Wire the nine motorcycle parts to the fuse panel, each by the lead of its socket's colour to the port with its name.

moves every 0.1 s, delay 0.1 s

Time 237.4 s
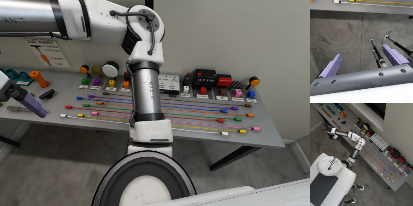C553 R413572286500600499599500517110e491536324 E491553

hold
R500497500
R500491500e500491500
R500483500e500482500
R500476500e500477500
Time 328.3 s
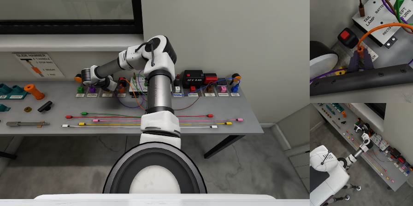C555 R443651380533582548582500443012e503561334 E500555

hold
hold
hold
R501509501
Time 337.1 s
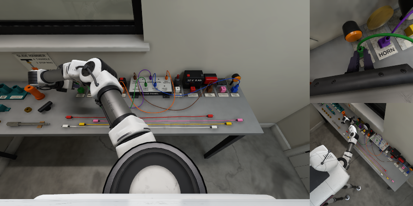C555 R378649379512582556598500479012e454573323 E500555

R499511500
R500510500
R500506500
hold
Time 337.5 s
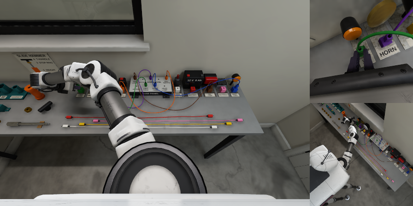C555 R377652379512582557598500479012e453575322 E500555

hold
R500511500
R500518501
R500519501
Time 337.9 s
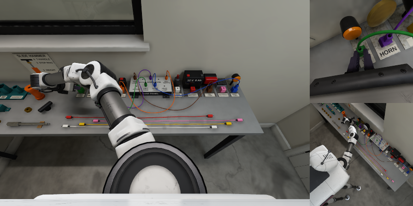C555 R377653379512581557598500479012e453576322 E500555

R500516501
R500511500
R500506500
R501501500
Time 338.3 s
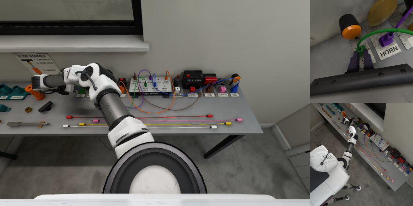C555 R377654379512581558598500479012e452577322 E500555

R500498500
R500497500
hold
hold
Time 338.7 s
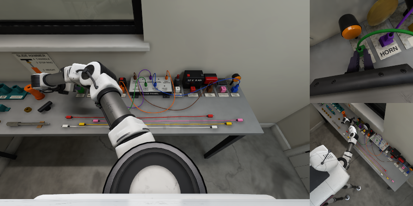C555 R377654379512582556598500479012e453576322 E500555

hold
hold
R500497500500500500511
hold
R500497500501500500500
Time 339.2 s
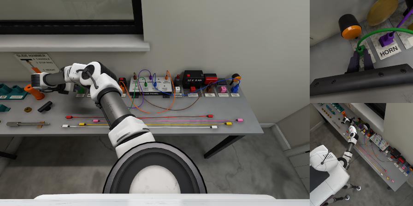C555 R377654379512582555598500479012e453576322 E500555

hold
hold
hold
R500500499
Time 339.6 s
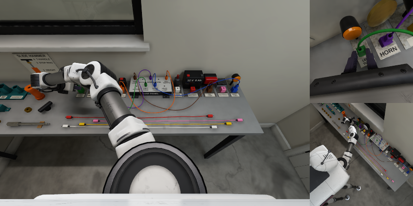C555 R377653379512582556598500479023e453575322 E500555

R499487492
R497470484
R496459476496503501500
R495457470491507502500
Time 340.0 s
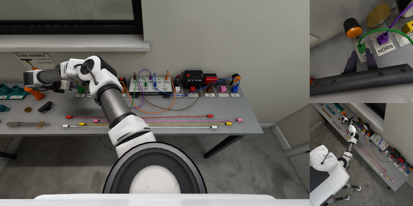C555 R376644374512582556598501479023e454571323 E500555

R496467466484513505500
R497481465477518508500
R498493468474521511500
R499500470474521513500
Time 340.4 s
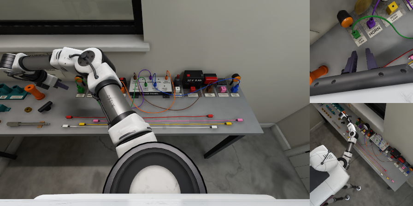C555 R375632360513594530591501459023e455564323 E500555

R500502472476521515500
R500503472477521517500
R500504473478521519500
R501505474480522521500
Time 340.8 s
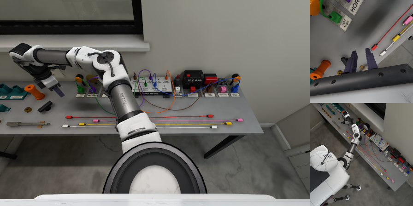C555 R375632348494600495574501433023e464569328 E500555

R502506476482522522500
R504508477483521523500e560539511
R506512478485521525500
R509517480488522525500
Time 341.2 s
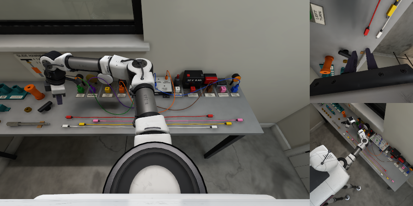C555 R376635338458588478549501413023e486580334 E500555

R514524485490521524500
R519530490493520523500
R520532495495516519500
R518529497497512514500
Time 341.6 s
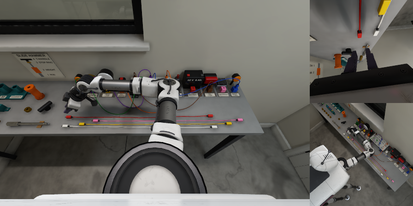C555 R383645332426565486519501402023e514601330 E500555

R511518499499507508500
R504507500
hold
hold
